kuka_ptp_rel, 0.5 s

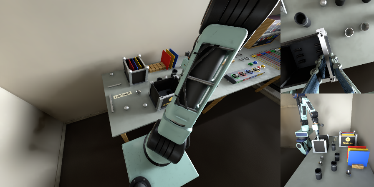R joints 49 26 1 100 3 52 -50, 373 -369 196, 6 0 -100, 0 -100 1, 13. Torso joints 388. Base. Head -20 52. Camera -9 109 697, 58 -21 -79, -34 -94 0

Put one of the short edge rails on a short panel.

PTP_REL {A1 -1.05, A2 1.01, A3 -0.64, A4 -0.34, A5 -1.36, A6 0.25, A7 1.24}
GRIP(0.3)
